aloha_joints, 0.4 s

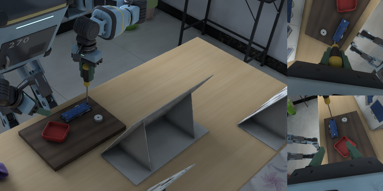R joints 108 65 -81 116 117 -58 -49, 454 -176 925, -1 70 -71, 100 1 0, 70. L joints 125 20 -82 103 -83 98 8, 453 37 972, 0 -1 -100, -97 -24 0, 29. Torso joints 371. Base. Camera 1439 -730 1895, -52 58 -63, 70 71 8
[2.177, 0.347, -1.438, 1.802, -1.454, 1.703, 0.144, 0.26, 1.882, 1.127, -1.407, 2.017, 2.040, -1.021, -0.859, 0.63, 0.371, 0.000, 0.000, 0.000]

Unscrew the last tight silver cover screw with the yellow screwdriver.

[2.200, 0.351, -1.471, 1.809, -1.446, 1.672, 1.082, 0.00, 1.884, 1.126, -1.406, 2.016, 2.041, -1.022, -0.858, 0.63, 0.370, 0.000, 0.000, 0.000]
